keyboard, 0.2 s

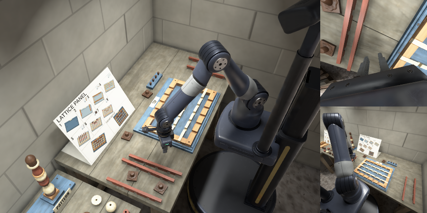R 12 1147 789, 0 100 0, -25 0 97, 28. Base. Camera 1227, 0 73 68, 100 1 0

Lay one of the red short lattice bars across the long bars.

> a26 f1 s24 e17
